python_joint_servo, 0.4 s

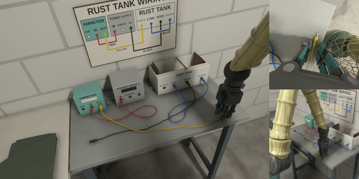R joints 161 2 -12 140 4 -20 95, 473 -305 861, 1 -1 -100, -94 35 -2, 24. Torso joints 498. Camera 202 278 1503, 67 -37 -64, -56 -82 -11
arm.servo_j([2.817, 0.040, -0.204, 2.447, 0.069, -0.354, 1.654])
arm.gripper.move(0.024)
torso.move(0.498)

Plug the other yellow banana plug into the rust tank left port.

arm.servo_j([2.752, 0.057, -0.198, 2.440, 0.085, -0.310, 1.656])
